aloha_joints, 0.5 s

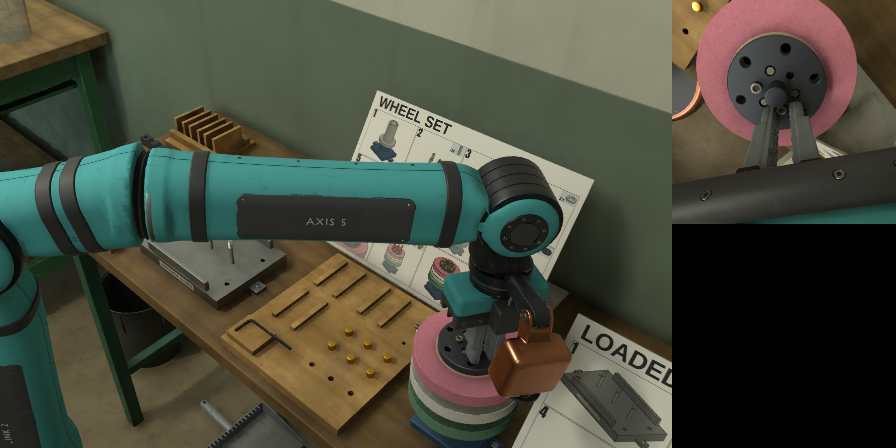R joints 61 1 93 0 85 80, 359 -533 1007, 0 0 -100, 64 -77 0, 13. Base. Camera -211 -608 1644, 70 34 -62, 44 -90 0
[1.061, 0.023, 1.631, -0.001, 1.490, 1.389, 0.12, 0.000, 0.000, 0.000]

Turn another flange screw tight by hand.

[1.058, 0.027, 1.625, -0.003, 1.489, 0.780, 0.07, 0.000, 0.000, 0.000]
